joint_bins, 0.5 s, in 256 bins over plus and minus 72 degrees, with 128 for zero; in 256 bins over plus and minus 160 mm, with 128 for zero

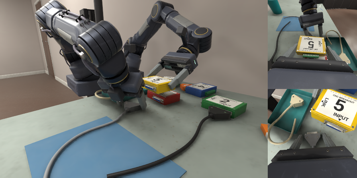R joints 14 63 19 44 -7 92 61, 594 -187 818, -28 50 -82, 87 50 0, 72. L joints -17 63 -12 56 54 67 74, 616 -90 880, -4 -85 -53, -100 5 1, 101. Torso joints 408. Camera 964 -428 1007, -79 54 -31, 57 82 -2

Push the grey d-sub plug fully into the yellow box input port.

128 128 128 128 128 128 128 102 128 128 128 128 128 128 128 212 128
